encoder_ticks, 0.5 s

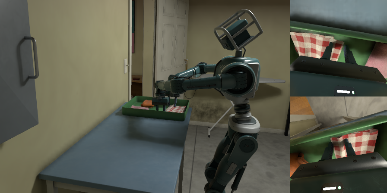R joints 78 56 -94 103 -99 78 -40, 445 -271 20, 0 0 -100, -100 5 0, 36. L joints 81 4 -97 67 -93 82 -33, 489 -22 18, -6 1 -100, 99 -11 -6, 35. Torso joints 458. Base. Camera 222 1588 561, 22 -94 -25, -97 -24 2
2937,2687,980,3217,918,2936,1597,36,2967,2098,948,2814,994,2978,1676,35,458,0,0,2048

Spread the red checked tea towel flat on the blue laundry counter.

2936,2686,979,3214,918,2936,1595,22,2963,2104,944,2833,989,2973,1690,18,457,0,0,2048
